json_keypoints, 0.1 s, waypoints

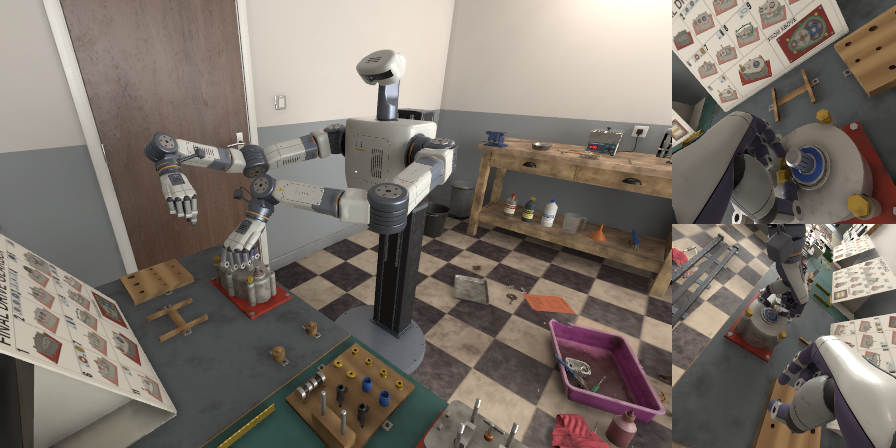R 679 -214 1003, 0 0 -100, 5 100 0, 10, tips 15 29 124, 15 65 125, 6 44 74, -10 41 66, -21 39 59. L 645 4 919, 0 0 -100, -98 -21 0, 19, tips 16 -19 107, 18 -62 108, 7 -44 74, -10 -40 66, -22 -39 60. Base. Camera 972 697 1379, -64 -65 -41, -72 70 1
{"right": {"points": [678.6, -213.9, 1122.9, 677.9, -228.6, 1002.9, 679.5, -198.6, 1003.0], "thumb": [14.8, 29.3, 124.1], "index": [15.0, 64.6, 125.4], "middle": [6.4, 43.9, 74.3], "ring": [-10.0, 40.5, 65.7], "little": [-21.3, 39.0, 59.4]}, "left": {"points": [644.8, 4.0, 1039.0, 625.5, 0.2, 919.0, 664.0, 8.4, 919.0], "thumb": [16.3, -18.7, 106.7], "index": [18.4, -62.5, 107.8], "middle": [6.6, -43.6, 74.4], "ring": [-9.9, -39.8, 65.8], "little": [-21.5, -38.8, 59.9]}, "base": [0.0, 0.0, 0.000]}

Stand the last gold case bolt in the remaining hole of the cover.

{"right": {"points": [678.1, -213.9, 1122.7, 678.1, -228.4, 1002.6, 679.6, -199.0, 1002.7], "thumb": [15.0, 30.0, 124.1], "index": [15.7, 64.4, 125.2], "middle": [6.5, 42.8, 73.3], "ring": [-10.0, 40.6, 65.4], "little": [-20.6, 39.1, 58.9]}, "left": {"points": [644.8, 3.6, 1037.4, 626.1, 0.0, 917.5, 662.8, 7.9, 917.4], "thumb": [16.3, -21.7, 105.7], "index": [17.8, -61.4, 106.7], "middle": [6.6, -43.6, 73.0], "ring": [-9.9, -39.8, 65.7], "little": [-21.3, -38.8, 59.9]}}
